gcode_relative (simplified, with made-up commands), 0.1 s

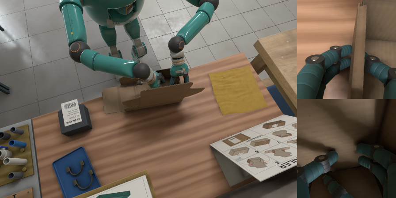R 638 38 800, 3 45 -89, -96 27 10, 29, tips 0 -22 143, 12 23 144, -12 26 146. L 700 120 811, 65 -5 -76, -13 -99 -4, 7, tips 0 26 145, 12 2 146, -12 1 146. Base. Camera 975 -184 1646, -33 14 -93, 38 93 1

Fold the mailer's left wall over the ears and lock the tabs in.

T1 G91 G1 X0.0 Y0.0 Z0.0 A0.0 B0.0 C0.0 S36.9
T2 G91 G1 X0.3 Y-0.2 Z0.1 A0.0 B0.0 C0.0 S0.0
T2 M100 (middle) 0.0 1.1 -0.3
